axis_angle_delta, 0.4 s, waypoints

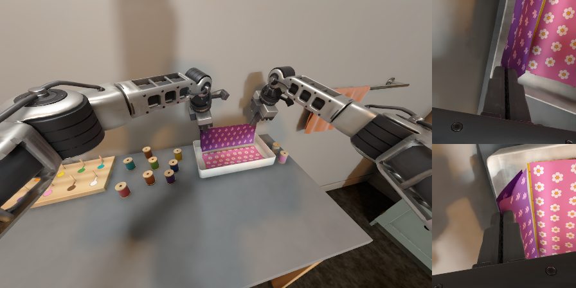R 647 -242 131, 35 16 -92, -92 -10 -37, 2. L 624 -36 132, 38 -8 -92, -92 -10 -37, 2. Base. Camera 126 -12 426, 79 -11 -60, -14 -99 0

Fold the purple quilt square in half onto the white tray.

right position: -2.0 -0.2 -1.5; rotation: 0.06 0.63 0.78 0.5; gripper: 0.4
left position: -2.0 -0.2 -1.5; rotation: 0.22 0.96 0.18 0.3; gripper: 0.0
base: 0.0 0.0 0.0
